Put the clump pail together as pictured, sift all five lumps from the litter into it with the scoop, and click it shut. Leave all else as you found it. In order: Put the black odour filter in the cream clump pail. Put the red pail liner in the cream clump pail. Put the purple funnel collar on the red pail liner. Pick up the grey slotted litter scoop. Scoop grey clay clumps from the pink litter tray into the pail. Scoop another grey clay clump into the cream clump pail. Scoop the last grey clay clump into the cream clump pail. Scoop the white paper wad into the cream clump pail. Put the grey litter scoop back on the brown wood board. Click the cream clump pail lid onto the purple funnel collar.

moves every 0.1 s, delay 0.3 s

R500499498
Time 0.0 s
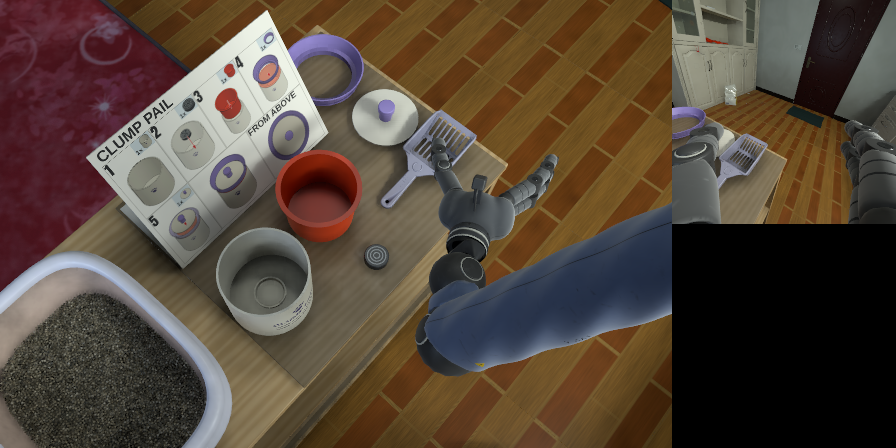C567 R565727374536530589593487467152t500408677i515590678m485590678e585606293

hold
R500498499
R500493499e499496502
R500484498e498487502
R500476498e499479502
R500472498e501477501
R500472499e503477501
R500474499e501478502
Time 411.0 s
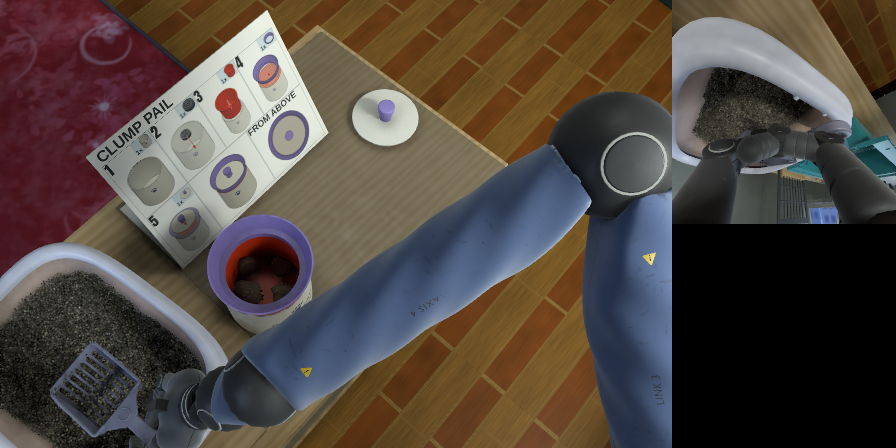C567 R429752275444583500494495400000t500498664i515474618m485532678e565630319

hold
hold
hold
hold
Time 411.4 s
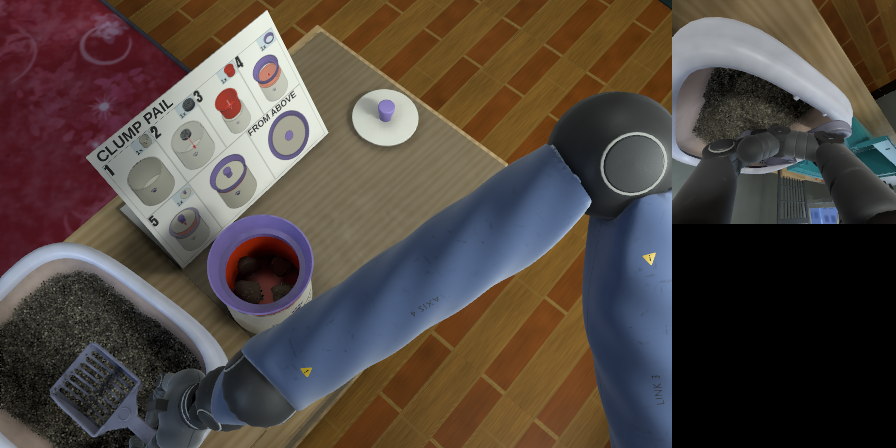C567 R429752275444583500494495400000t500498664i515474618m485532678e565630319

hold
hold
hold
hold
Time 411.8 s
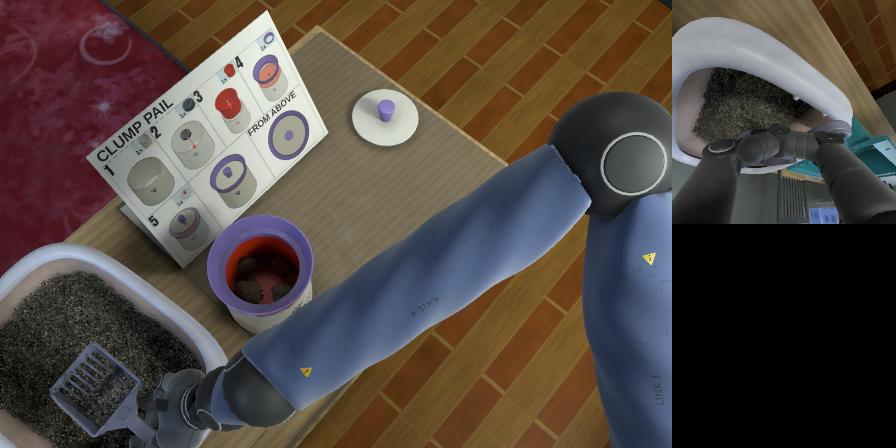C567 R429752275444583500494495400000t500498664i515474618m485532678e565630319

hold
hold
hold
hold
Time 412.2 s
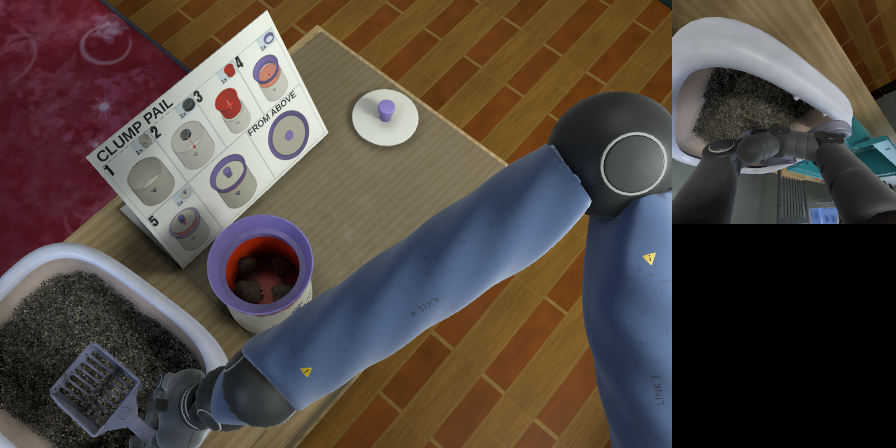C567 R429752275444583500494495400000t500498664i515474618m485532678e565630319

hold
hold
hold
hold
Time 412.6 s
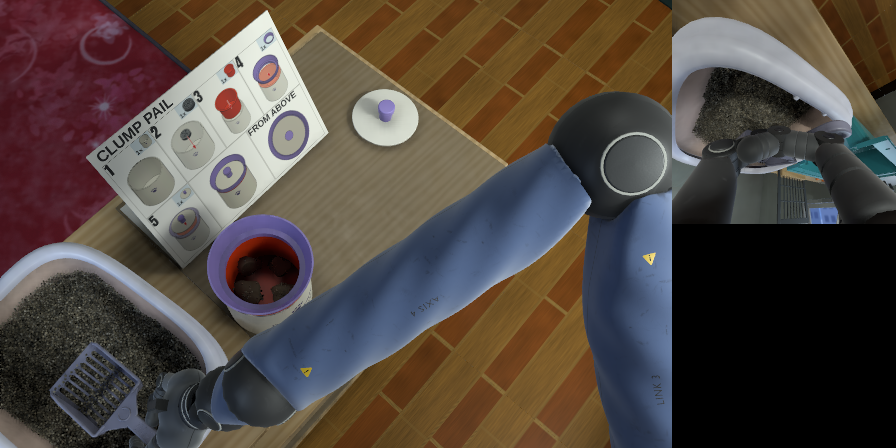C567 R429752275444583500494495400000t500498664i515474618m485532678e565630319

hold
hold
hold
hold
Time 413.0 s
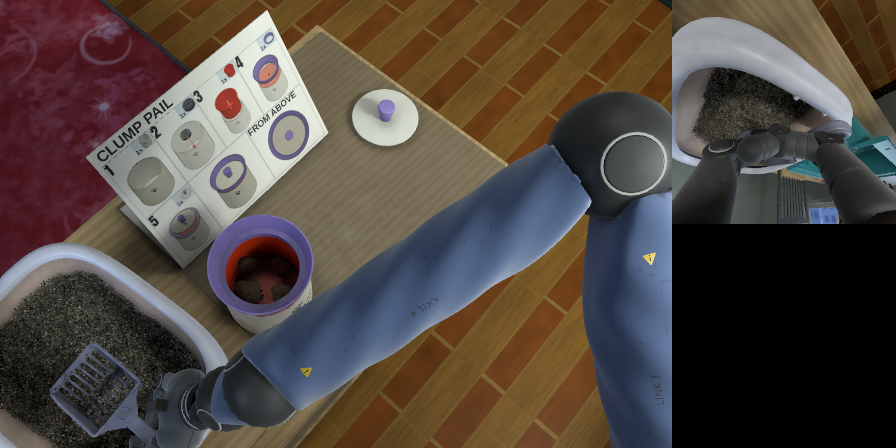C567 R429752275444583500494495400000t500498664i515474618m485532678e565630319

hold
hold
hold
hold
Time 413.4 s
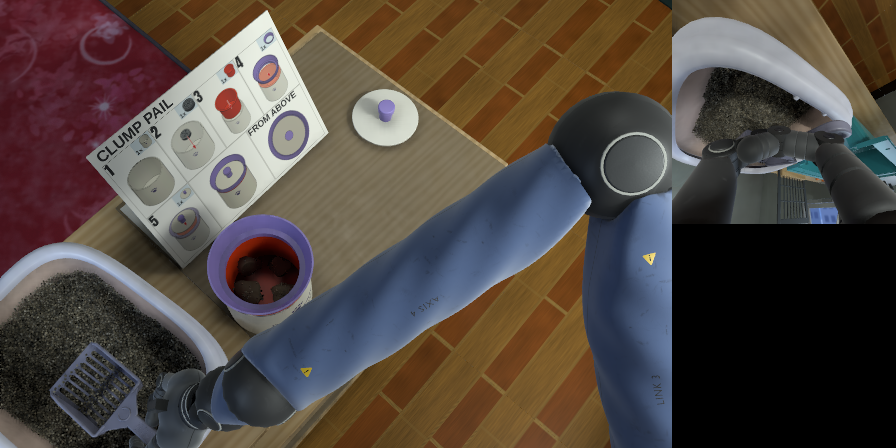C567 R429752275444583500494495400000t500498664i515474618m485532678e565630319

hold
hold
hold
hold
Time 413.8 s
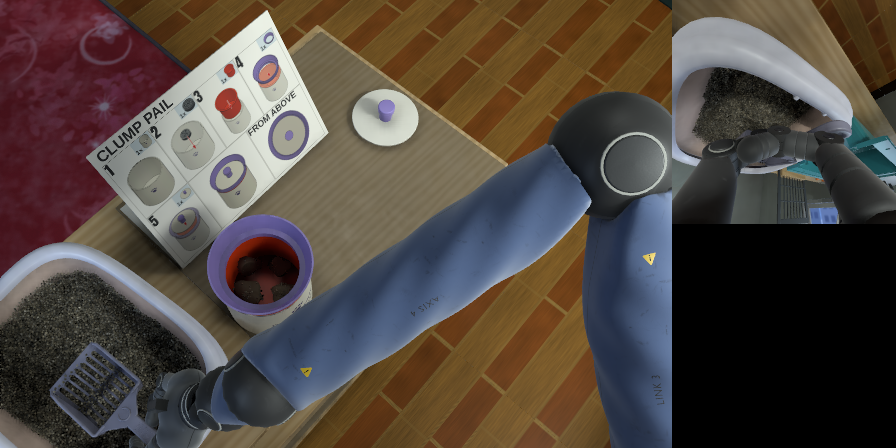C567 R429752275444583500494495400000t500498664i515474618m485532678e565630319

hold
hold
hold
hold
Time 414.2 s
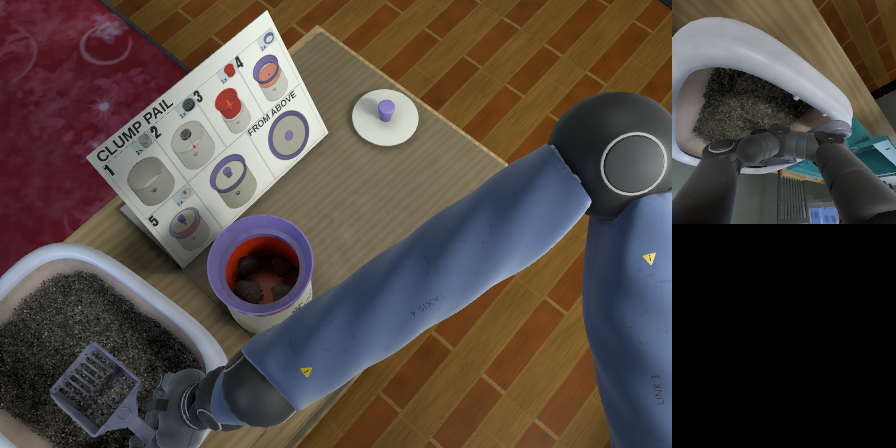C567 R429752275444583500494495400000t500498664i515474618m485532678e565630319

hold
hold
hold
hold
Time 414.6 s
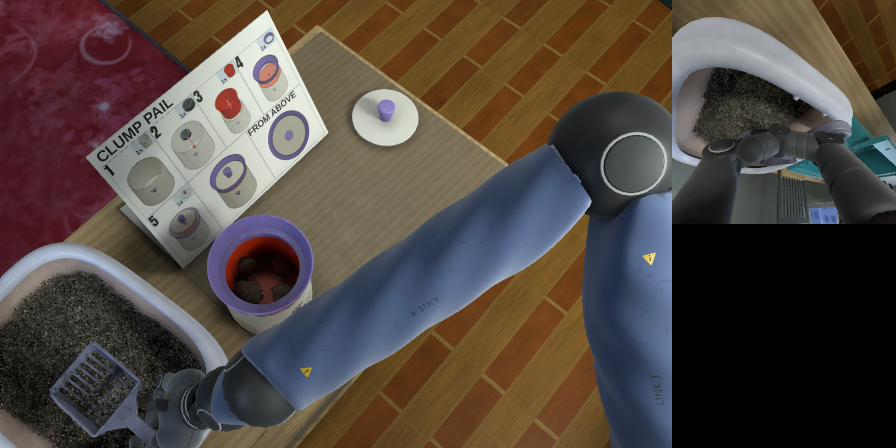C567 R429752275444583500494495400000t500498664i515474618m485532678e565630319

hold
hold
hold
hold
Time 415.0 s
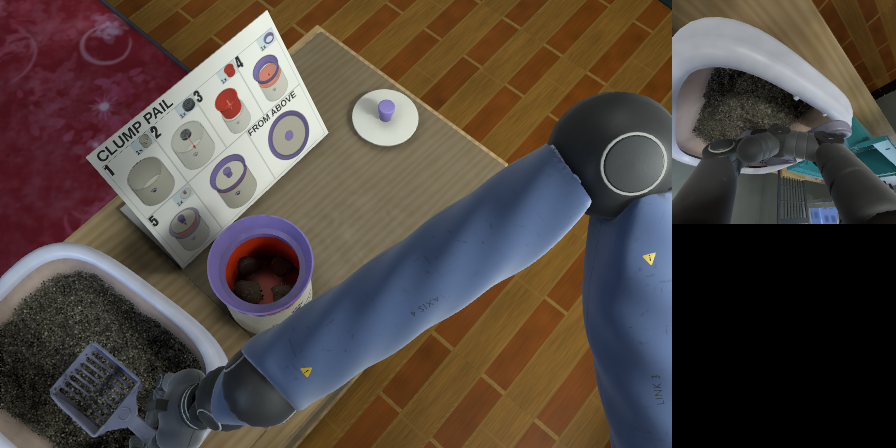C567 R429752275444583500494495400000t500498664i515474618m485532678e565630319

hold
hold
hold
hold
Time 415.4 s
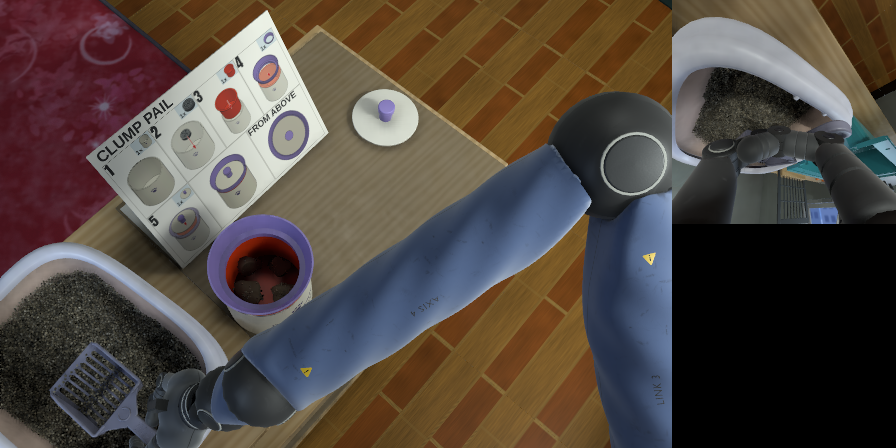C567 R429752275444583500494495400000t500498664i515474618m485532678e565630319

hold
hold
hold
hold
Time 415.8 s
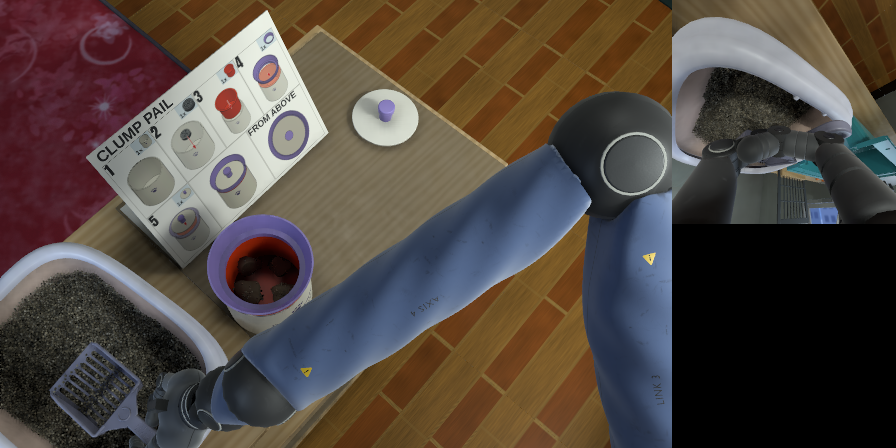C567 R429752275444583500494495400000t500498664i515474618m485532678e565630319

hold
hold
hold
hold
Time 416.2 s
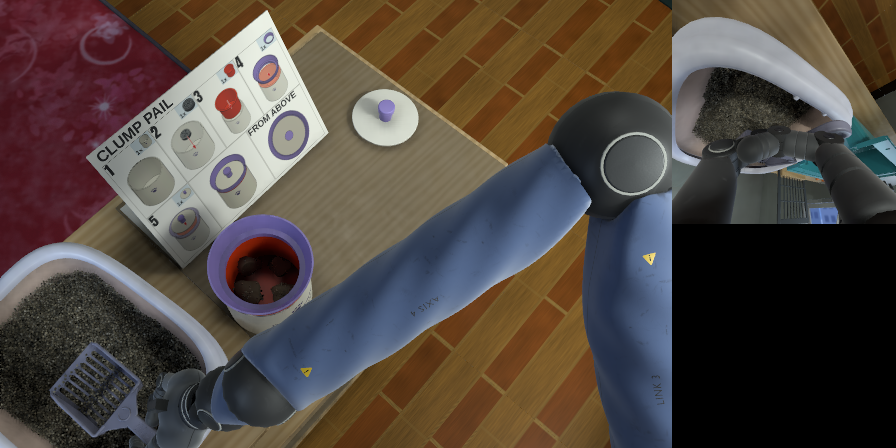C567 R429752275444583500494495400000t500498664i515474618m485532678e565630319

hold
hold
hold
hold
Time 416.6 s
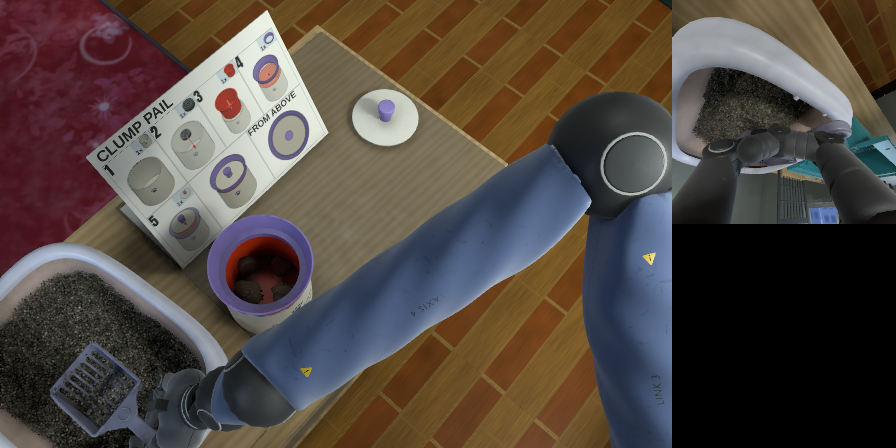C567 R429752275444583500494495400000t500498664i515474618m485532678e565630319

hold
hold
hold
hold
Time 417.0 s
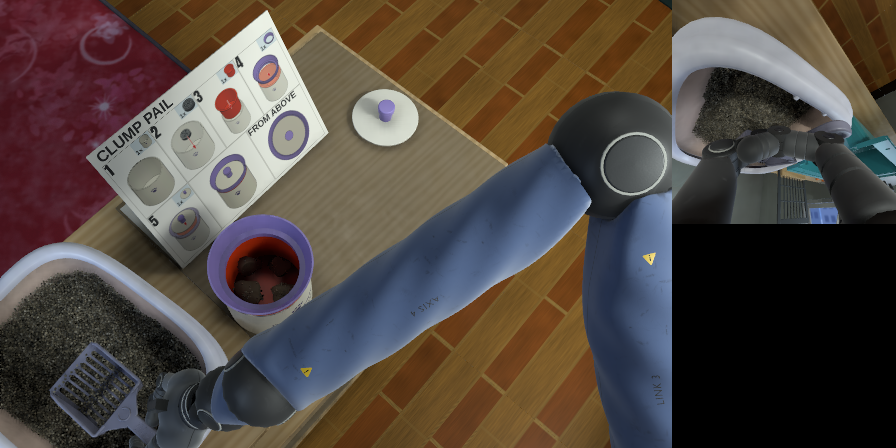C567 R429752275444583500494495400000t500498664i515474618m485532678e565630319

hold
hold
hold
hold
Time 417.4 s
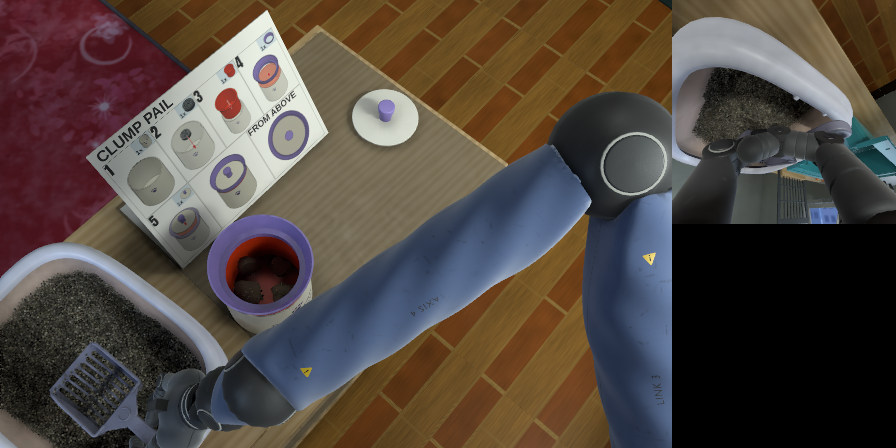C567 R429752275444583500494495400000t500498664i515474618m485532678e565630319

hold
hold
hold
hold
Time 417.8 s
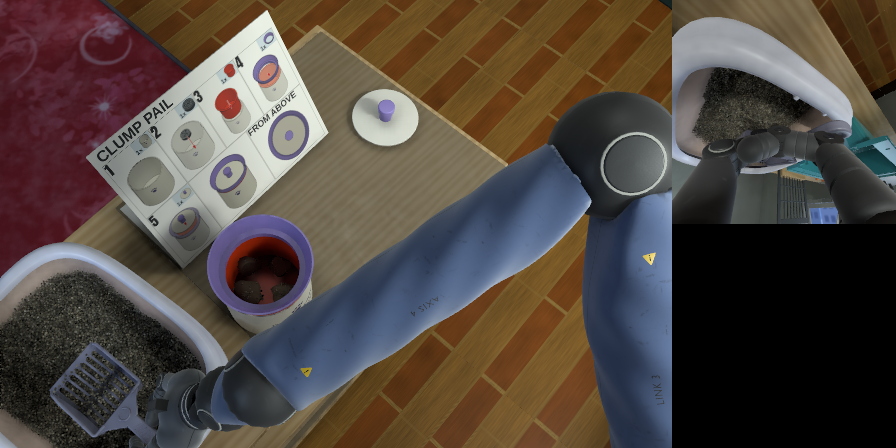C567 R429752275444583500494495400000t500498664i515474618m485532678e565630319

hold
hold
hold
hold
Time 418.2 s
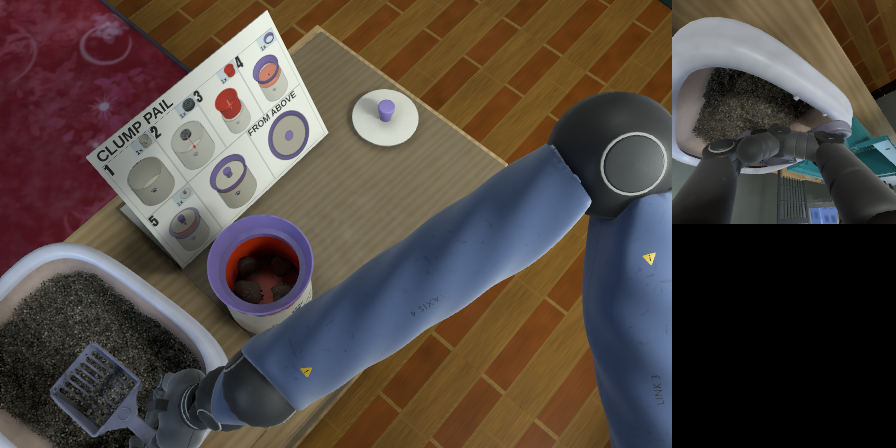C567 R429752275444583500494495400000t500498664i515474618m485532678e565630319

hold
hold
hold
hold
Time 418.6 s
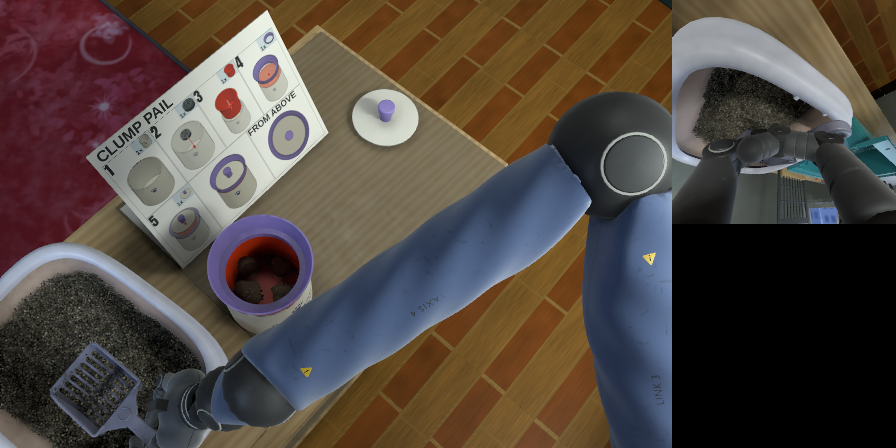C567 R429752275444583500494495400000t500498664i515474618m485532678e565630319

hold
hold
hold
hold
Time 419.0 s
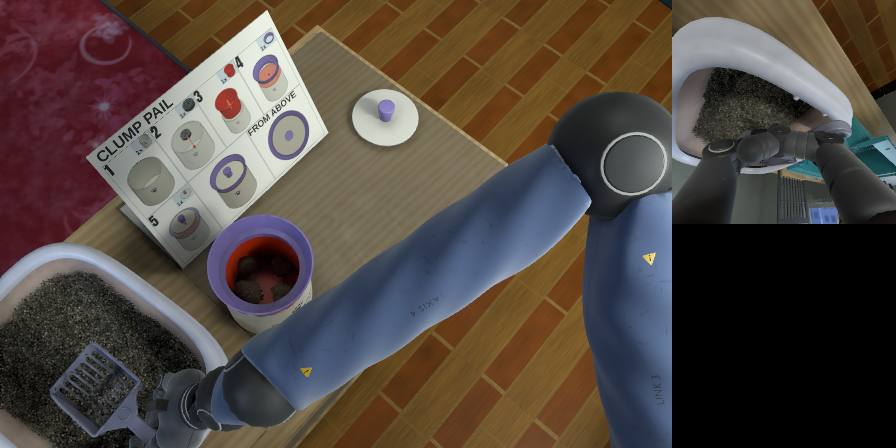C567 R429752275444583500494495400000t500498664i515474618m485532678e565630319

hold
hold
hold
hold
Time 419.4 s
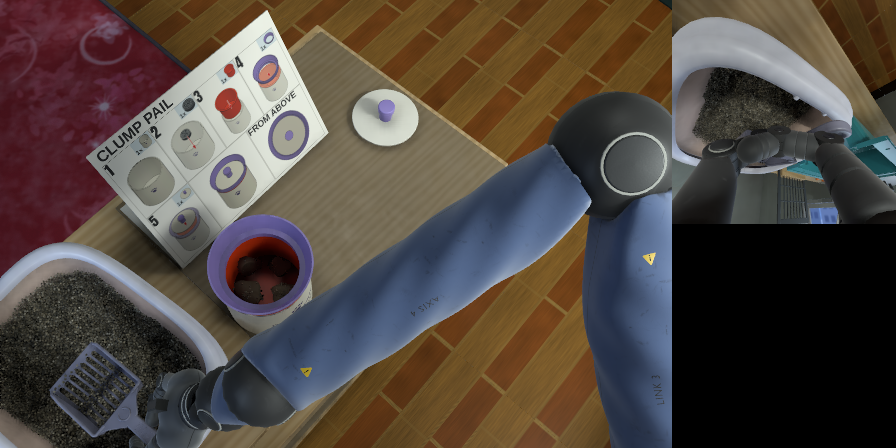C567 R429752275444583500494495400000t500498664i515474618m485532678e565630319

hold
hold
hold
hold
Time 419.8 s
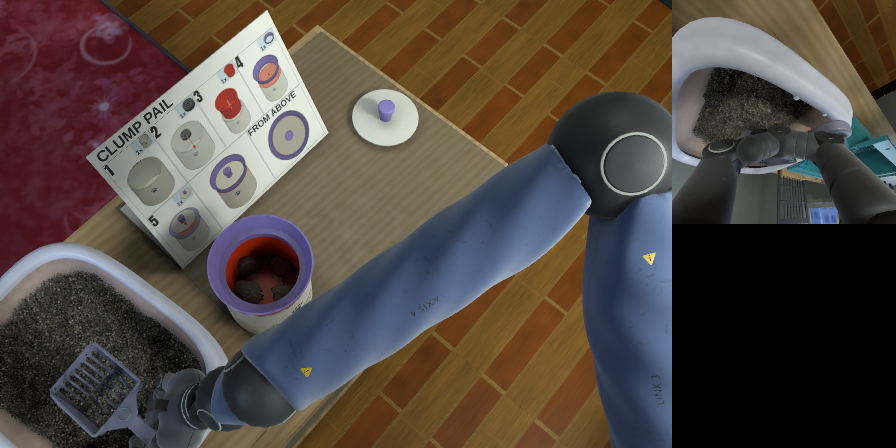C567 R429752275444583500494495400000t500498664i515474618m485532678e565630319

hold
hold
hold
hold
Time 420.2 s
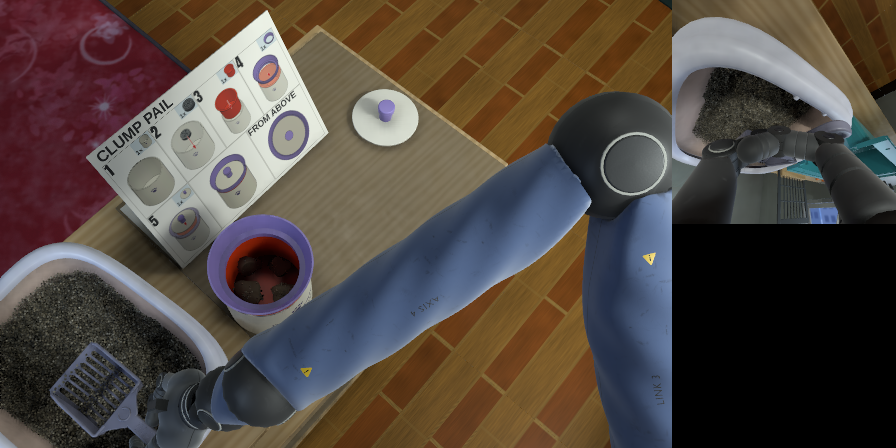C567 R429752275444583500494495400000t500498664i515474618m485532678e565630319

hold
hold
hold
hold
